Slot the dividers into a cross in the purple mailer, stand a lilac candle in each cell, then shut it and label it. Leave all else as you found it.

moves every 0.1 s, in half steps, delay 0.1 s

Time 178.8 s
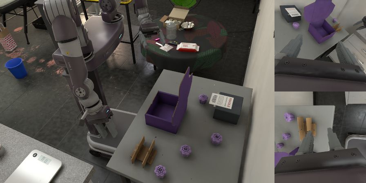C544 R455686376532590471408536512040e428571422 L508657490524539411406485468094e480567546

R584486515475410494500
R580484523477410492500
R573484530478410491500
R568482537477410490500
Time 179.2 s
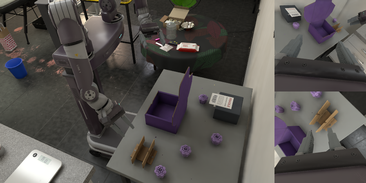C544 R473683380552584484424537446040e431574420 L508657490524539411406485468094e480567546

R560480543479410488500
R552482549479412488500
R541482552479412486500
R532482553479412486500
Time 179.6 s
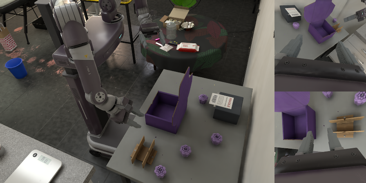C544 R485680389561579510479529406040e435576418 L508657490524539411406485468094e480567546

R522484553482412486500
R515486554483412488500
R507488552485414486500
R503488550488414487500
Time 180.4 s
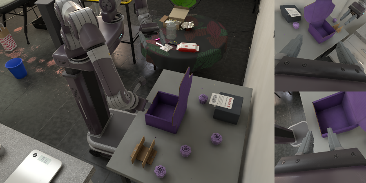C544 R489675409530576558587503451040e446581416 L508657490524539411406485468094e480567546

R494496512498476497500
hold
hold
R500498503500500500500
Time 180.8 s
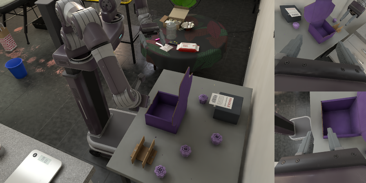C544 R488675411523577560594500465040e448582416 L508657490524539411406485468094e480567546

R500498503
hold
R498496504 L498498504
hold
R498498504
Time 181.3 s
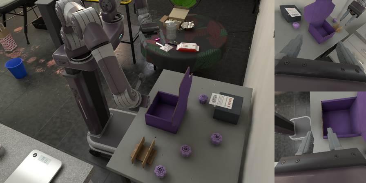C544 R488675411522577560594500465040e448581416 L508657490524539411406485468094e480567546

hold
hold
B501499500
L498498504 B504493498
B511482494
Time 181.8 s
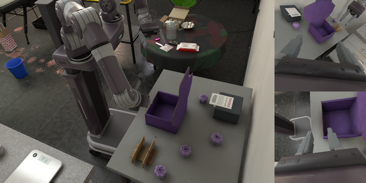C544 R488675411523577560594500465040e448581416 L508657490524539411406485468094e480567546

B518470490
L500500487 B524460487
B528453485
B531448484
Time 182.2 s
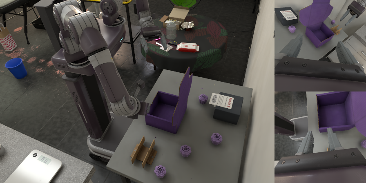C544 R488675397524577559593499463040e448582402 L509656476522538410406485471094e483567531

B532446483
B531448483
B528453484
B524460487
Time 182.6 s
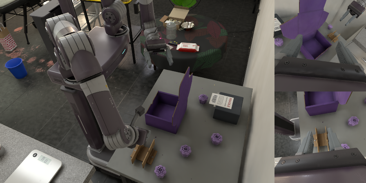C544 R486675367527576559591500458040e447581375 L512657444517539410404485475094e489567502

B518470491
B511481494
hold
hold
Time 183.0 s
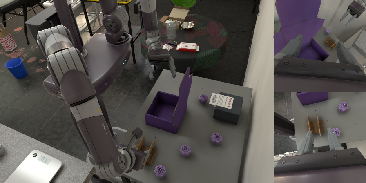C544 R485675349529576558590500456040e446581360 L513657425515539409404485478094e491567485

hold
hold
hold
hold
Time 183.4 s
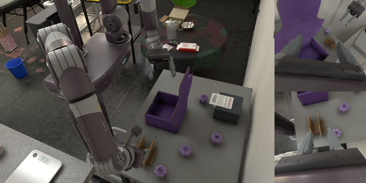C544 R484675351529577557590500456040e446581359 L512656427515538409404485478094e491567485

hold
hold
hold
hold
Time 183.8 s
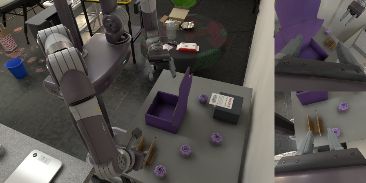C544 R484675350529576558590500455040e446581359 L512657425515539409404485478094e491567484

R500508503 L494504492504504499500
R501522504 L488510477510508497460
R503540508 L478518457519514496460
R506554511 L467524440530522493460
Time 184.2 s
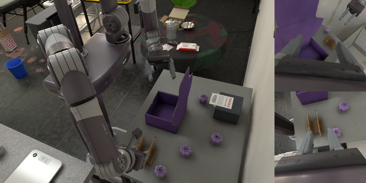C544 R485677350529576558590500456040e446583358 L511658423513542410403487480089e490567483

R506562515 L458526424534530489482
R506562515 L450524417537536490500
R505552514 L445522416537536490500
R503536510 L442526416537536490500
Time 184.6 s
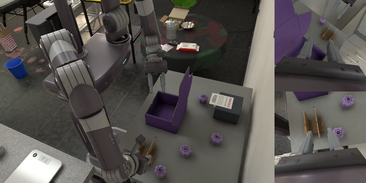C544 R486690353529576558590500456040e449591356 L503663407498562421400496499040e486564472

R500520507 L443540420533536490500
R499508506 L446552428528534491500
L449564436526532491500
L457572442526530491500
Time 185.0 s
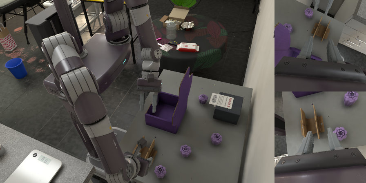C544 R487696354529576558590500455040e450595355 L492672389485580441403500524040e484566454

L465572454520526493500
L472570466512522493500
L483562480506514495500
L490552490
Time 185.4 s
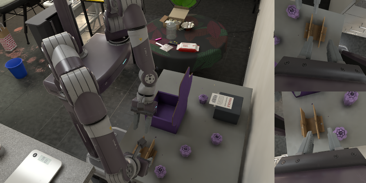C544 R487696354529577557590500455040e450595355 L484687378480588458409500542040e483577437

L495538496
L497524500500500500500
L498512501
hold
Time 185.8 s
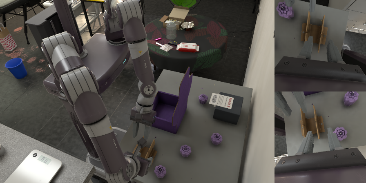C544 R487696354529577557590500455040e450595355 L483696376480589460410500544040e483585432

hold
hold
R499502506 L498502504
R498506511500498500500 L497508502500500500496
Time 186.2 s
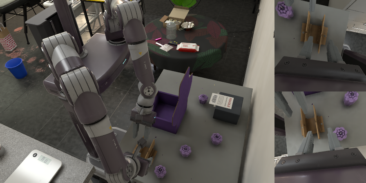C544 R487696354529577558590500455040e450595355 L483697376480589460410500544040e483585432

R499512518 L495514504
R498518524500498500496 L495520504498500501496
R496522525 L494524502498498501496
R497526522500498500496 L496524501500498500496
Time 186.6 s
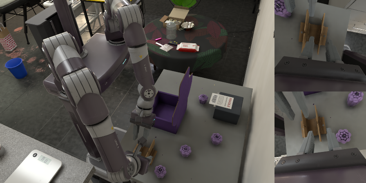C544 R486699357528576558590500457036e451596356 L482701376480589459410500544032e483588431

R499526516 L496524501499500498496
R501524512498500501496 L497524500499500498496
R502522509 L498520501500500500496
R500518507500500500496 L498514501
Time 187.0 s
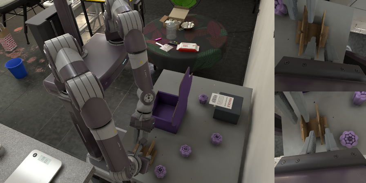C544 R486705360527577558590500457028e452600356 L481706375480589459410500544024e483593430

R501512504 L498510501
R500506503 L498504501
R500502503
L500498503
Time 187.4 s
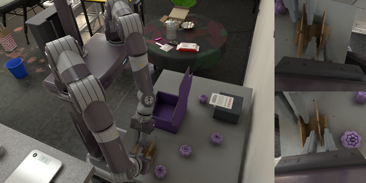C544 R487708361527576558590500457024e453603355 L481709375480589459410500544024e483596429

hold
R500498503499500498496 L500500503500500500496
hold
R498498501500500500496 L500498503500500500496
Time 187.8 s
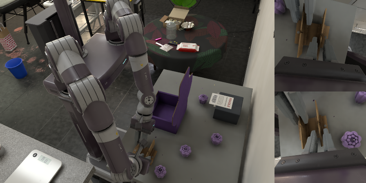C544 R487708361528577558590500457020e453603355 L481709375480589459410500544020e483596429

hold
R500496503500500500496 L500498503499500498496
hold
R500498503500500500497 L500498503498500501497
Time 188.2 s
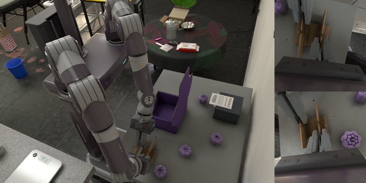C544 R487708361528576558590500457012e453603355 L481709375480589459410500544012e483596429

hold
R498498501498500501497 L498498504500500500497
hold
R498498504500500500497 L498498501500500500497
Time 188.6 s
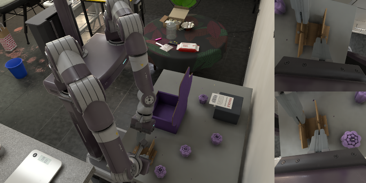C544 R487708360527577558590500457002e453603355 L481709375480589459410500544002e483596429

hold
hold
R500498503500500500506 L498498504500500500506
hold
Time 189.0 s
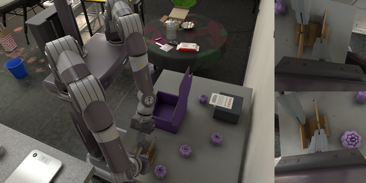C544 R487708361527577558590500457002e453603355 L481709375480589459410500544001e483596429

hold
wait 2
R500490503 L500492503
R500480503 L500482503
R500464503504504505500 L499466506496496505500
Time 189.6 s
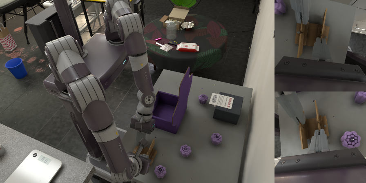C544 R487707361527577558590500457002e453603355 L481708375480589459410500544002e483595429

R500446503510508510500 L496452511493490510500
R505428504523518520500 L493440518487482520500
R510414503536526531500 L491434522482474529500
R511406504546532541500 L490430527477468540500
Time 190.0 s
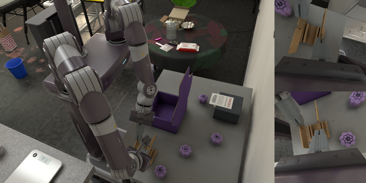C544 R488695361525573564585515449002e453596356 L480697377476584451407493535002e483588434

R514400502550538547500 L492426529474464545500
R516396501553540548500e501496492 L493424530470460547500e517474542
R516396501553542548500 L493424530470460547500
R516394501554542549500 L494424532470458547500
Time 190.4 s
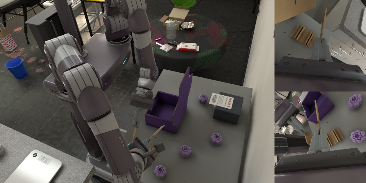C544 R491673360523555580556560443002e453592354 L479681383469562428406468512002e486581445

R517394500556542548500 L495424534469460546500
R519396498556542548500 L497426532471462544500
R517400502556542548500 L497432530472464543500
R510412513554540549500 L498448524478472534500
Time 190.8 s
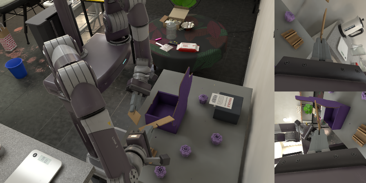C544 R495652360533532589512592463002e451588353 L478666390477536410420440496002e486578452

R498428524554540549500 L499464518484480522500
R482450543554542549500 L498480511490490513500
R467470560553542548500 L499490506495496506500
R458482571553540548500
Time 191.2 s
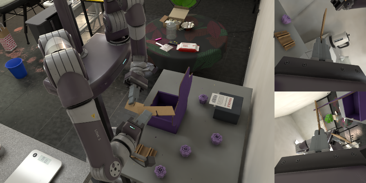C544 R493639366552513585470595504002e446580355 L478659392484523404431428494002e484578454

R455490576552540549500
R455496576552538549500
R455500574549536546500
R463510568540530537500
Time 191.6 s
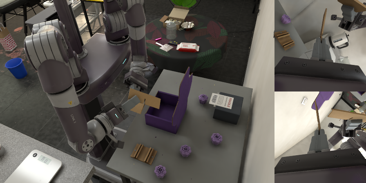C544 R484637381572505569448570549002e435570363 L478659393484523404431428494002e485578454

R474522559529520528500e480494503 Le498500501
R488530547518510517500
R496534535507504510500
R502530523
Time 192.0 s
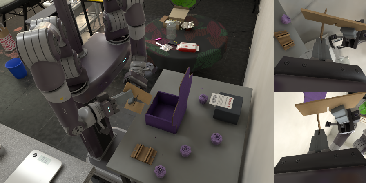C544 R479642392580507560445549568002e430569364 L478659393484523404431428494002e484578454

R501520514
R499510508
R499502506
hold
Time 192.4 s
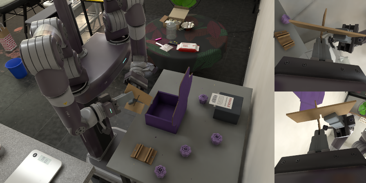C544 R479646395580508560445548568002e432573362 L478659392484523404431428494002e484578454

hold
R500500503
R499502506502500499500
R500504507
R499504508502500499500
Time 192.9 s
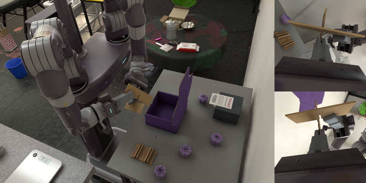C544 R479646395580507560445548568002e432573362 L478659393484523404431428494002e484578454

R498506507
R495508504
R493510498
R492510493
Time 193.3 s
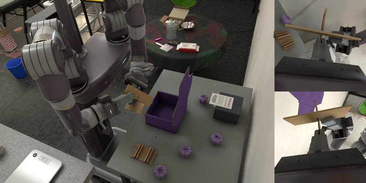C544 R479648395580506560445548569002e432576361 L478659393484523404431428494002e484578454

R489512488
R486512485
R487512482
R487514482
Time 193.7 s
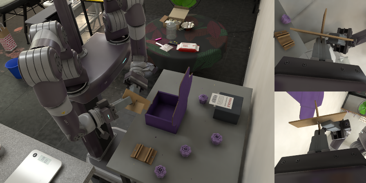C544 R477651392580506560445547569002e430578358 L478659392484523404431428494002e484578454

R488514484500500500500
R489510486
R490508490
R494504495
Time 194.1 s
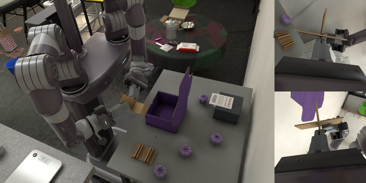C544 R474653388580506560445547569002e427581355 L478659392484523404431428494002e484578454

hold
L500498503
hold
hold
R500500503500500500514
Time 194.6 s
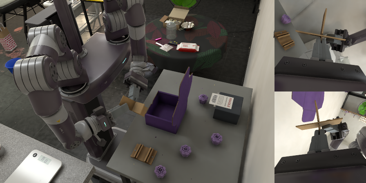C544 R474654387580506560445547569002e426582354 L478659393484523404431428494002e484578454

hold
R500498503
hold
hold
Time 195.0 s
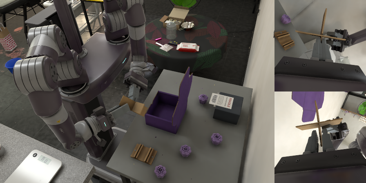C544 R474654387580506560445547569016e426582354 L478659392484523404431428494002e484578454

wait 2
R497498500
R489498496
R480498490
R472494479
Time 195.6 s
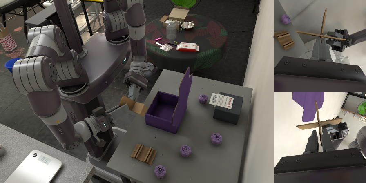C544 R473654387580506560445547569016e425582354 L478659392484523404431428494002e484578454

R465490466
R473488460497498500500 L502500506502502496500
R488490457491492494500 L507506512506506491500
R510498463479484486500 L518516524511514484500
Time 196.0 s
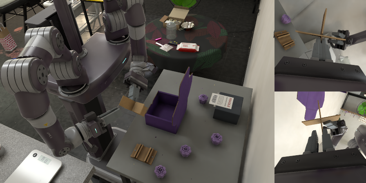C544 R466652379580506560445548568016e419581353 L478659393484524404430429494002e485578455

R531516474466476475500 L532526536517526472500
R546532488456468468500 L545534546524534462500
R553542498447464462500 L554542552529538456500
R557550502443460460500 L559546558531542452500
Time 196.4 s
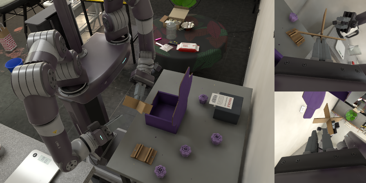C544 R471656373570509571445570545016e428585350 L484665399475539411417444499002e492575460

R557552502442460459500 L560546560533544450500
R556552501442460459540 L563546560533542450500
R556554498440460457540 L566546561533542450500
R558554497440460457540 L563542558531540452500
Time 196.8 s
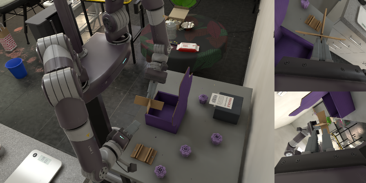C544 R484667373551523583464593496016e443591351 L497675412469567433405474517002e498571466

R559554496439460458532 L558536551528538457500
R561552494439460458500 L547528542524530465500
R564546492440462460500 L533518530516520475500
R567540490442462459500 L518510517509512486500
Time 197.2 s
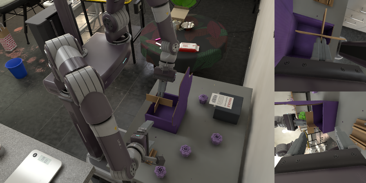C544 R496679372535545582503587451078e455595355 L509683422478587456408497539002e500569466

R572536486440460457500 L506504508
R572532483439460458500
R574530482439460458500
R572526483443462460500
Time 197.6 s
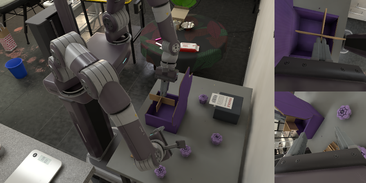C544 R511687369530567568544553427078e464595362 L512684424481590461410501544002e501569465

R568526484447464462500
R555520486454472469500
R538512491469480478500
R522506496480490487500
